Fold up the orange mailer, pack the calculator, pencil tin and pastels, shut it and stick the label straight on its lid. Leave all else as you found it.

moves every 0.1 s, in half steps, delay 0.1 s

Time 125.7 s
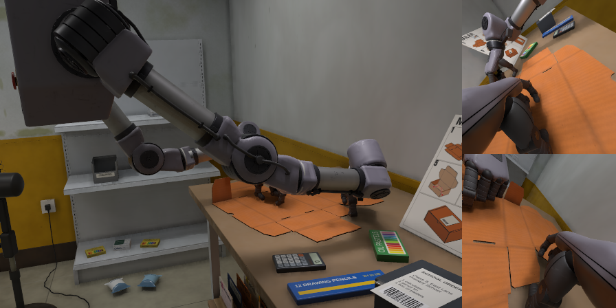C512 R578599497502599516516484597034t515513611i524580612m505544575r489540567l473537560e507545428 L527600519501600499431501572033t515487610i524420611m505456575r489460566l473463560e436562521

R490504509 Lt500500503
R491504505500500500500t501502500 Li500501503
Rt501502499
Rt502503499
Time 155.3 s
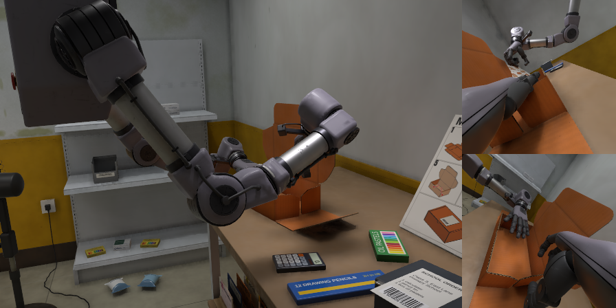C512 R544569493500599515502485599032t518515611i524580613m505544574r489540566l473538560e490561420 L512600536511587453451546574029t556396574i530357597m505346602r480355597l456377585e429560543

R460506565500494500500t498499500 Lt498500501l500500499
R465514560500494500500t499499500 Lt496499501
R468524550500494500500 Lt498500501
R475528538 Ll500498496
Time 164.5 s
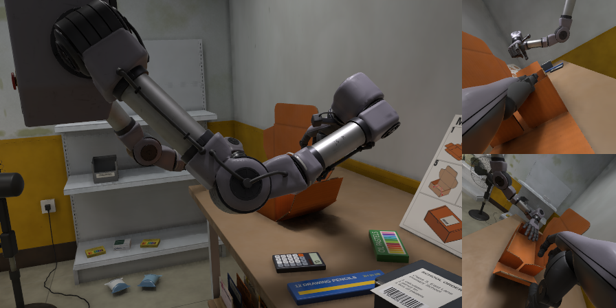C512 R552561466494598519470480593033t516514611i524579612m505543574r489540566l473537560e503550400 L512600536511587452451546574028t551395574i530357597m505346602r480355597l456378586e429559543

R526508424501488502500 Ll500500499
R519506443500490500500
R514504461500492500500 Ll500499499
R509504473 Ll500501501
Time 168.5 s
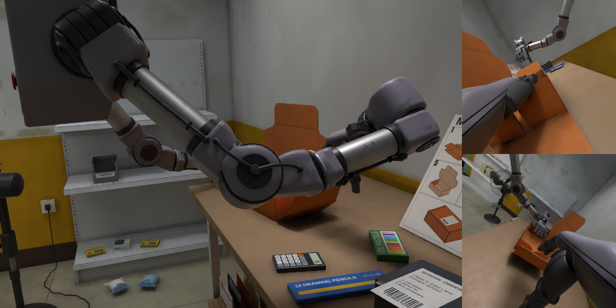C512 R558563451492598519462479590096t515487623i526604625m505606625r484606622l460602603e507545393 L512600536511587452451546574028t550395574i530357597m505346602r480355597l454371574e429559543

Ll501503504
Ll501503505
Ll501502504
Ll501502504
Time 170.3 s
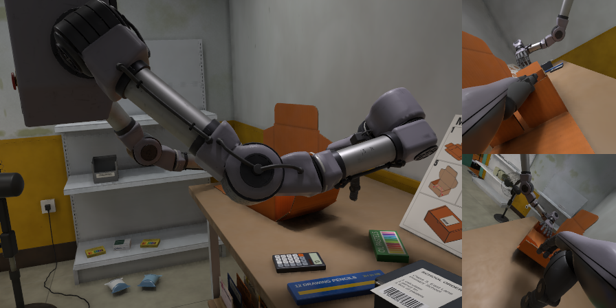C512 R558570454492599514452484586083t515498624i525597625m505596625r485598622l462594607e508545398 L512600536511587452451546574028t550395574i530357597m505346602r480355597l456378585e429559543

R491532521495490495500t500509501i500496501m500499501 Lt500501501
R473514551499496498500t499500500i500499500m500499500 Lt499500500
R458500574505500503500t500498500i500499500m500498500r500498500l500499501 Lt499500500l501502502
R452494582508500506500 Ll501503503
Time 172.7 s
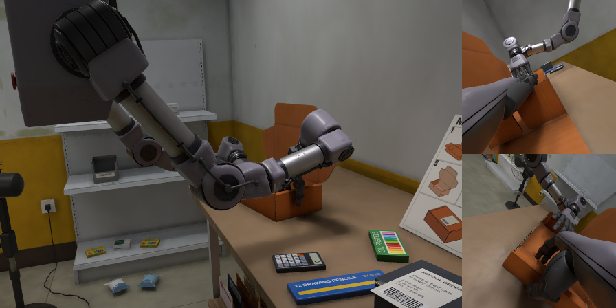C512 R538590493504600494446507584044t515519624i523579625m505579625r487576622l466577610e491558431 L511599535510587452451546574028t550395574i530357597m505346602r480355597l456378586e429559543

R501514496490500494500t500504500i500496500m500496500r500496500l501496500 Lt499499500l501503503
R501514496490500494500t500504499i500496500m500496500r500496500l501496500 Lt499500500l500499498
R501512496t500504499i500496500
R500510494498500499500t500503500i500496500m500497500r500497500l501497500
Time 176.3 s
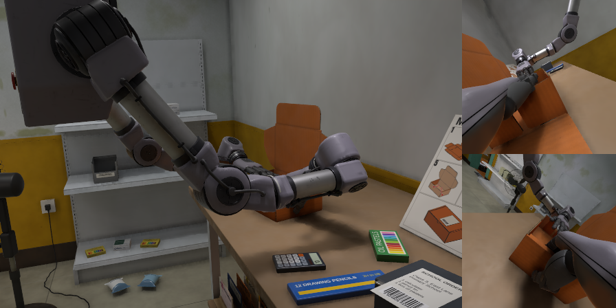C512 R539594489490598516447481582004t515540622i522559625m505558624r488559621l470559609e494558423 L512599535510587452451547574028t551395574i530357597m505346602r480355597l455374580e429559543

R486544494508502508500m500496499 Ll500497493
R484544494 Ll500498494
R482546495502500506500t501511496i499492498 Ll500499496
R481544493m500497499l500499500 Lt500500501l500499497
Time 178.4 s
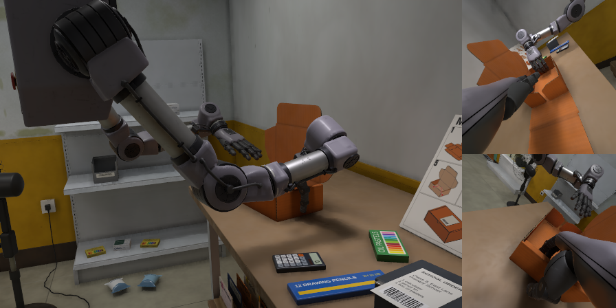C512 R540592489502600495446505584053t515513624i524581625m505581625r486581622l465582610e493558428 L499581567512598486432518571029t556396574i530357597m505346602r480355597l456377585e410556561

Rt500493500
Rl500502499 L500500500
hold
hold
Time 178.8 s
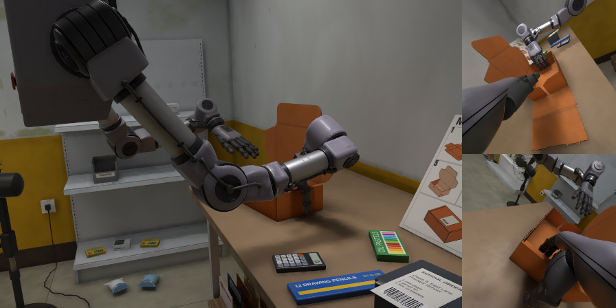C512 R540592489502600495446505584069t515504624i524589625m505589625r485590622l464587610e493558428 L497580569511599489430516570029t556396574i530357597m505346602r480355597l456377585e409556562

hold
hold
R502502499
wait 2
R500500500
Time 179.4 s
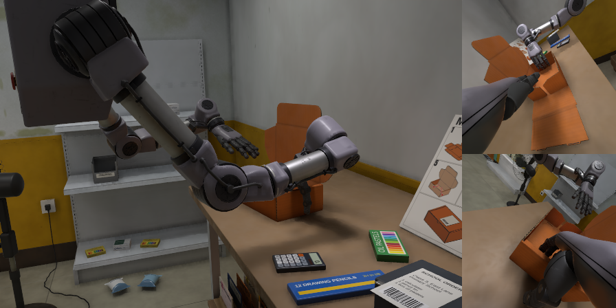C512 R540592489502600495446505584070t515504624i524589625m505589625r485590622l464585610e493557428 L497580569511599489431516570029t556396574i530357597m505346602r480355597l456377585e409556562

hold
Lt504502501i500501502m500501502
Lt519519511i499509510m500518514r501509508l500500499
Lt521547530i498520518m500571522r505549523l504520515
Lt499575544i497528521m500601489r508590504l513561515
Lt456588539i497528517m500581458r507587463l516580483
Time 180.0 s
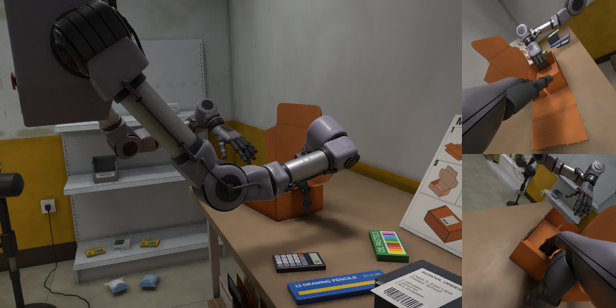C512 R540592489502600495446505584070t515504624i524589625m505589625r485590622l464585610e493557428 L498580569511599489431516570027t576441604i528376615m505421621r485411619l462405603e409556562

Lt442570519m500536457r503550452l511557458
Lt460540503
Lt485518497m500502493r500502491
Lt492506498m500500495r500500494l500500495
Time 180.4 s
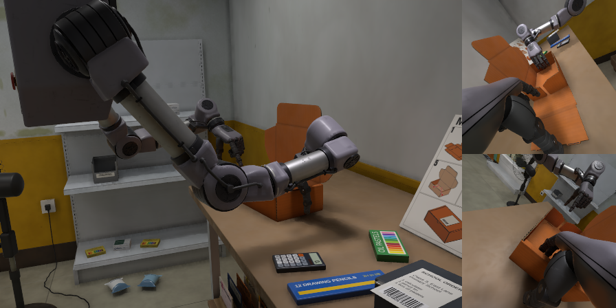C512 R540592489502600495446505584070t515504624i524589625m505589625r485590622l464585610e493557428 L497580569511599489431516570068t522509624i526394624m505457579r489460572l473462563e409556562

hold
Lr500499497
hold
Lr500500499
Lt499500500
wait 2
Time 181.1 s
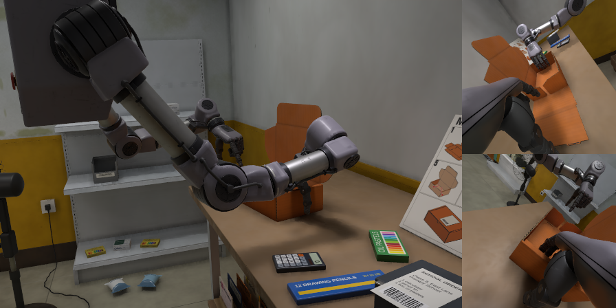C512 R540592489502600495446505584070t515504624i524589625m505589625r485590622l464585610e493557428 L497580569511599489431516570071t515512623i526395624m505457574r489460566l473462559e409556562

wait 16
R497502513 L503512503500494500500t500491501i499507501
R495506526 L504522507500488500500t500488501i499510501
R489510528 L505530509500484500500t500487501i499511501
R489514522 L505532509500482500500t500489496i499510499
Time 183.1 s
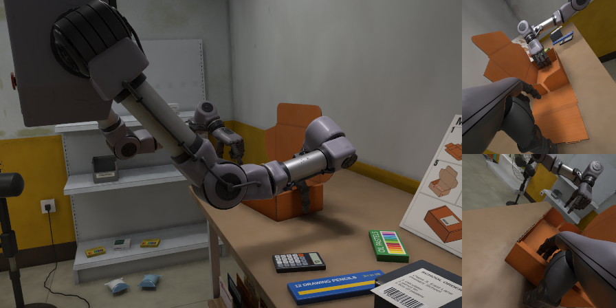C512 R539594493502600495446505584070t515504624i524589625m505589625r485590622l464585610e492557431 L498584571512599490426516565054t515500624i525405626m505457574r489460566l473462559e408557561

R492518517 L504534507500482500500t500489491i499510494
R499518511 L504532507500482500500t500494493i499510489
R500516506 L507532509500482500500t500496493i500504493
R498516501m500501501 L507532509499482498500t500497494i500503493
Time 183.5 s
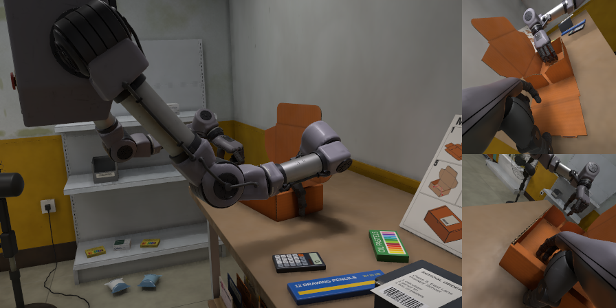C512 R538596496502600496445505584070t515504624i524589625m505588624r485590622l464585610e492557433 L500591572513599491418515554037t515489616i524418616m505457574r489460566l473462559e405559559

R498518499 L505532509500482500500t500497499i500502500
R495520497 L503532510500480500500t500492499i499508498m500500497r500500498l500500498
R497520497t500501501i500501501 L502526508502484499500t500499500i500501500m500499500r500499500l500501500
Rm500503502 L502522506502488499500t500496498i500504498m500500499r500500499l500500499
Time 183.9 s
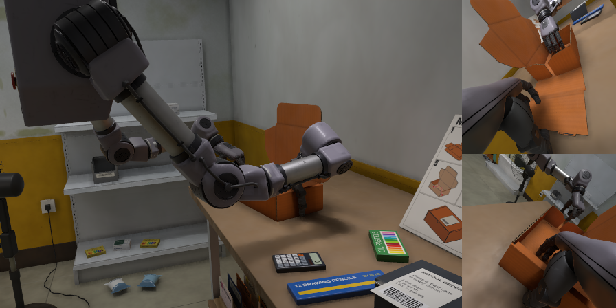C512 R538596496502600498445503584069t515503624i524588625m505588624r485590622l464585610e491557433 L501597574514599493411516543028t515483613i523424614m505456573r489460565l473462558e403560557

L499516504502490499500t501494498i500506498m500500497r500500497l500500498
Rm500503501 L499510504r500500497
Ri500502500m500504501 L501504498500496500500t500505499i501495499m500500502r500500502l500500502
Rt500502500i500499500m500500501r500497500l500501499 L506502490t500508500
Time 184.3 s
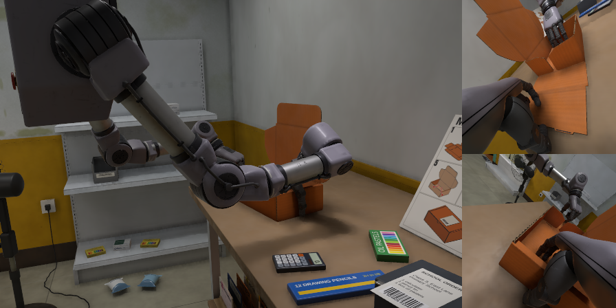C512 R538596496501600498445502584069t515504625i524588626m505588625r485590622l464585610e492557432 L502600574515599494409516539023t516480611i523427612m505456571r489460563l473462557e403561556

Rt500506500i500497500m500498500r501494500l500498499 L506502484t499509500
Rt500506500 L504502484
Rm500498500r500496500l500498499
R497520497t500501500i500499500 L500504492t503501501
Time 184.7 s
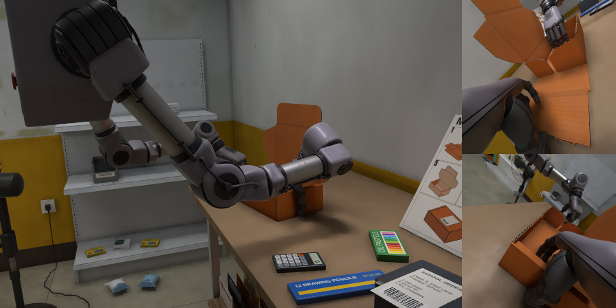C512 R538597496501600498445502583064t515508625i524587625m505587625r486584622l464583609e492557432 L503600572515599495409516539035t512489610i524421612m505456574r489460566l473462560e404562554

Rt500499500m500499501 L498504494
Rr500499500 Lt504499501
Rt500499500i500501500m500500501 L496502495t505499500
Rt500499500 L498494494498502501500t506498500
L498482492498504501500t506498500
L501466489499504498500t506497500
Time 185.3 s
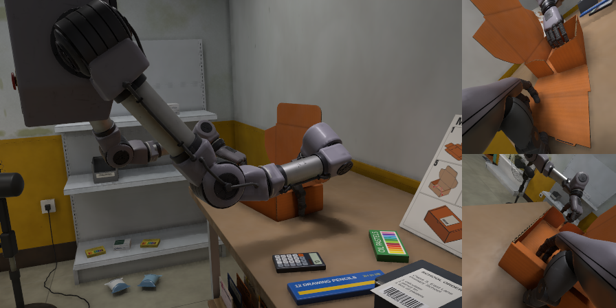C512 R538597497501600498445502583067t515504624i524587625m505586624r486582622l465582609e492557432 L503599572514599494410515540036t514490612i524421612m505456574r489460566l473462560e404561555

L504456484499504498500t505496499
L507450479498504501500
L509444473498504501500t506495498
L515442465498504499500
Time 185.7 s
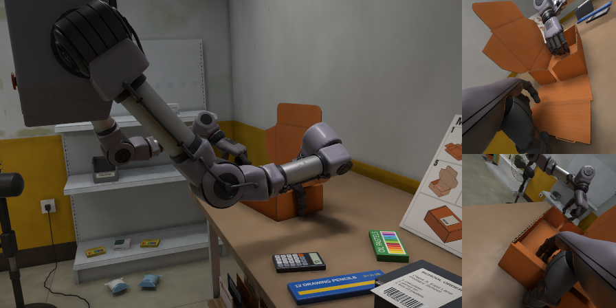C512 R538597497501600498445502583068t515504624i524587625m505586624r486582622l465582609e492557432 L504589570514599494411515543035t515488612i524421612m505456574r489460566l473462560e406560556

L517440458498506499500t505496498
Rt500500501 L521440455498506501500t498500500
L525442449500506500500t496502501
L529456442500504500500t496502501
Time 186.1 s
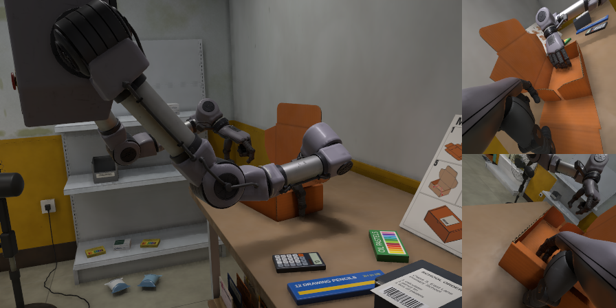C512 R538597496501600498445502583069t515503625i524588625m505587624r486582622l465582609e492557432 L508576561514599493413516547031t518485610i524421612m505456574r489460566l473462560e413560554

Rt500502500 L531468439500504500500
Rt500506500i500498501m500498501 L530478437498506501500
Rt500508500i500497501 L532484435498506501500
Rt500505500 L534492434500506500500
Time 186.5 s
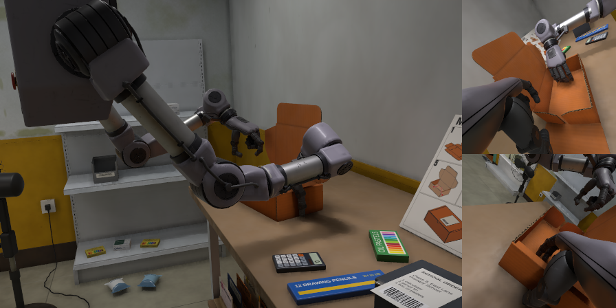C512 R538597496501600498445502583067t515505625i524588625m505587625r486582622l465582609e492557432 L515570548514599492415516550033t516486611i524421612m505456574r489460566l473462560e423562545

Rt500502500i500499500 L532496435500506500500
Rt500499500 L533502433500506500500
Rt500498500m500499501 L533510433500504500500
Ri500500501 L529520440500504500500
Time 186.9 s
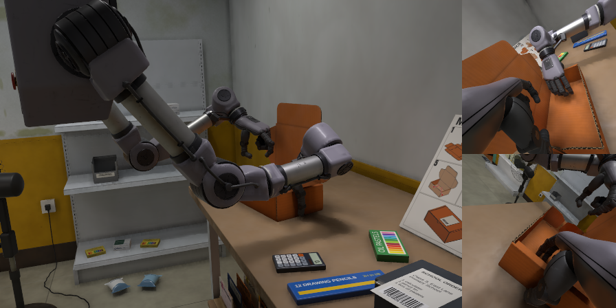C512 R538597496501600498445502584066t515506625i524587625m505587625r486582622l465582609e492557432 L523570534514599492417516553033t516486611i524421612m505456574r489460566l473462560e431562532

Rt500499500m500500501 L522526452500506500500
L514530469500506500500
L507526481500504500500
L502516491
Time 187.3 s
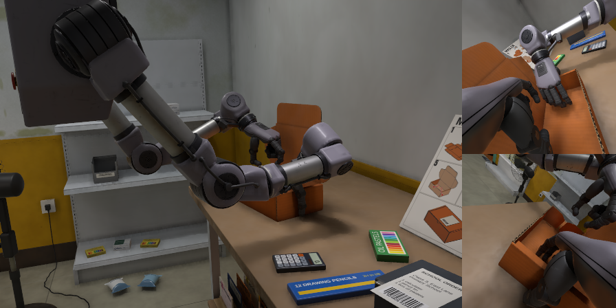C512 R538596496501600498445502583068t515505624i524588626m505587625r486582622l465582609e492557432 L527575525513599491419516556033t516486611i524421612m505456574r489460566l473462560e433563525

Rt500499500i500501500 L499506498
hold
L496502501
hold
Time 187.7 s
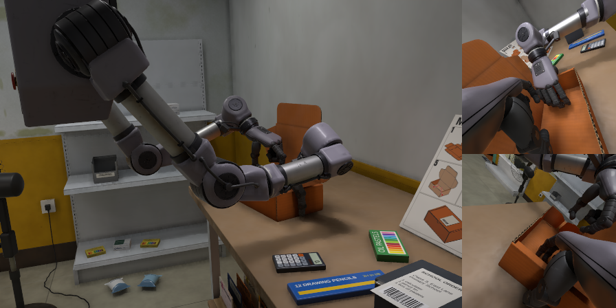C512 R538596496501600498445502584069t515503624i524588625m505587625r486582622l465582609e492557432 L528576524513599491419516557033t516486611i524421612m505456574r489460566l473462560e433563525

hold
L496500501
hold
L496502501
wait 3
L486494523500496500500
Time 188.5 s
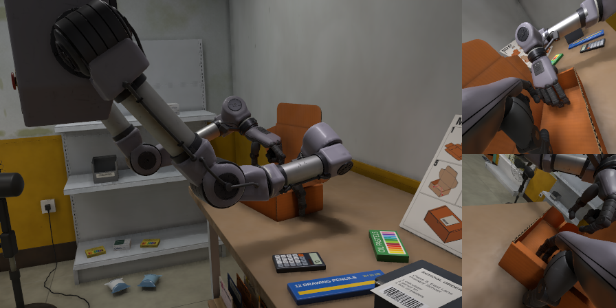C512 R538596496501600498445502584069t515503624i524588625m505587625r486582622l465582609e492557432 L527577524513599491419516557033t516486611i524421612m505456574r489460566l473462560e433563525

L474490547500492500500
L462488571500488500500
L457490585500486500500
L453502590500488500500
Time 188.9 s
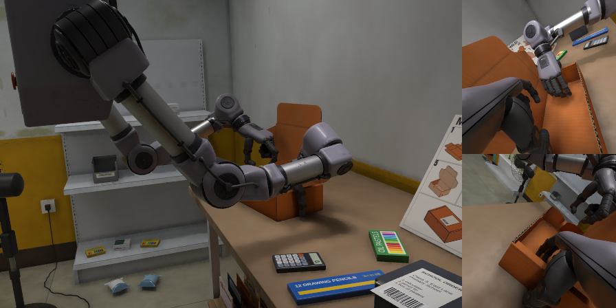C512 R538597496501600498445502584069t515503624i524588625m505587625r486582622l465582609e492557432 L521574538514599492415516550033t516486611i524421612m505456574r489460566l473462560e426564536

L451516591500490500500
L450528589501490502500
L452534586501492502500
L453536586500492500500
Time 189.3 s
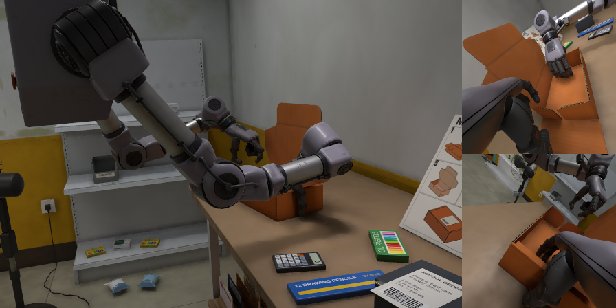C512 R538597496501600498445502584069t515503624i524588625m505587625r486582622l465582609e492557432 L511579556514599493412516544033t516486611i524421612m505456574r489460566l473462560e413562550

L453538586500492500500
L456548579500492500500
L464558564500494500500
L476564540
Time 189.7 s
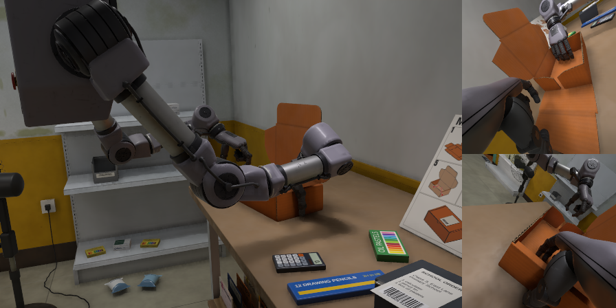C512 R538597496501600498445502584069t515503624i524588625m505587625r486582622l465582609e492557432 L502589573515599493409516539033t516486611i524421612m505456574r489460566l473462560e403560558

L488560518
L497550503
L498536501
L501520496
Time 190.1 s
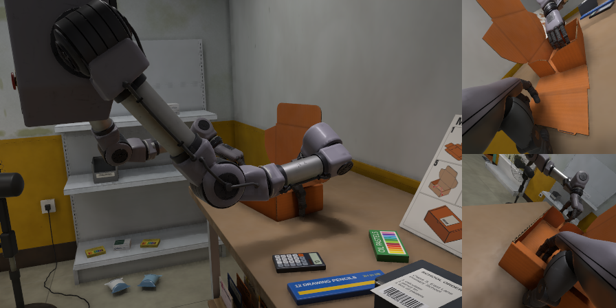C512 R538597496501600498445502584069t515503624i524588625m505587625r486582622l465582609e492557432 L501599575515599494409516539033t516486611i524421612m505456574r489460566l473462560e402561556

L503506489
L508502483
L507502481
hold
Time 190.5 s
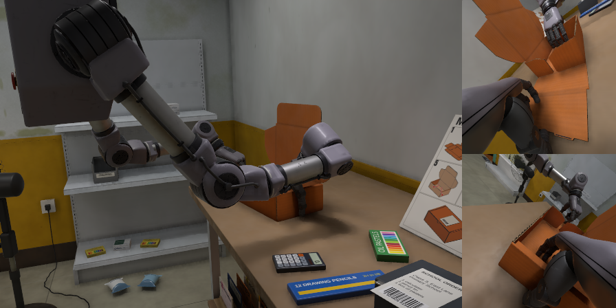C512 R538597496501600498445502583069t515503624i524587625m505587625r486582622l465582609e492557432 L502600573515599494409516539034t514487611i524421612m505456574r489460566l473462560e403562555

L500502494
hold
Lt502499500
Lt503498500
L500492494
L500482492500504500500
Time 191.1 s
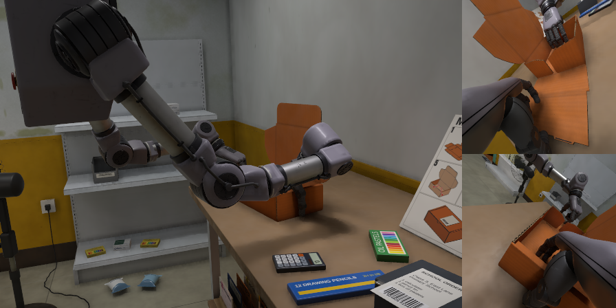C512 R538597497501600498445502583069t515503624i524587625m505586625r486582622l465582609e492557432 L502599572514599494409515539034t514488611i524421612m505456574r489460566l473462560e403562554

L501468489t504497500
L504458486498504499500
L507450481498506499500
L508446477t504496499
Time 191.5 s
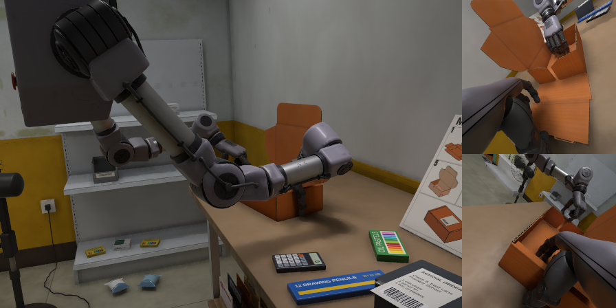C512 R538597497501600498445502583069t515503624i524587625m505586625r486582622l465582609e492557432 L503591570514599494411516543035t514488612i524421612m505456574r489460566l473462560e405561556

L512442470500504500500t504496499
L515444465498504501500t504496499
L509462474
hold
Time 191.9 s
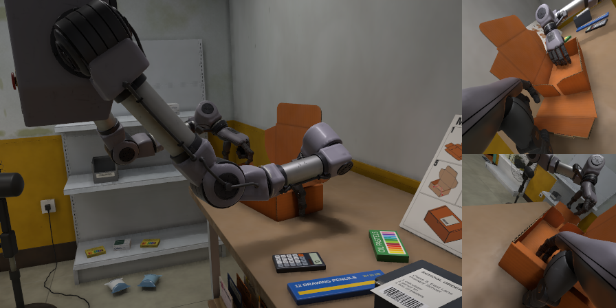C512 R538597496501600498445502583069t515503624i524588625m505587625r486582622l465582609e492557432 L506580565514599493412516545033t516486611i524421612m505456574r489460566l473462560e409560556

L497498497500500500500
hold
L500498494
L509478474498502501500
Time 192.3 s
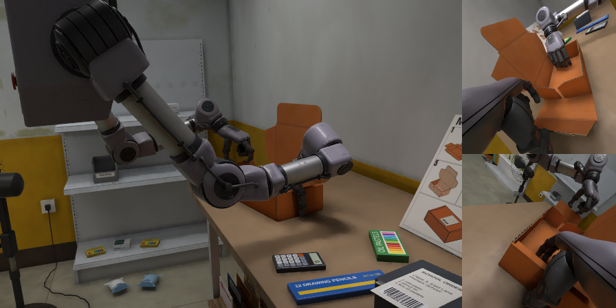C512 R538597496501600498445502583069t515503624i524587625m505587625r486582622l465582609e492557432 L506580565514599494412516546032t516486611i524421612m505456574r489460566l473462560e409560556

L522458452498504501500
L529456440500506500500t502499500
L530468437t501499500
L532478435500504500500
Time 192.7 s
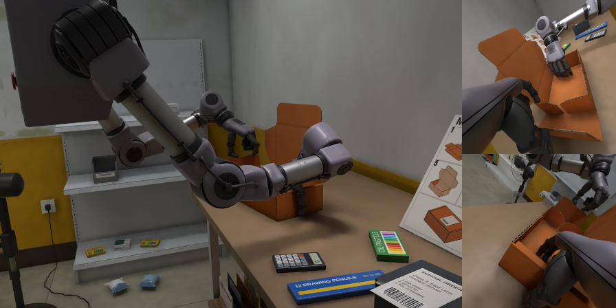C512 R538597496501600498445502583069t515503624i524587625m505587625r486582622l465582609e492557432 L511572555514599493414516548032t517486611i524421612m505456574r489460566l473462560e415560553

L534484434500506500500t500499500
L533490433500506500500
L533498433498504501500
L533504433498504501500t500499500
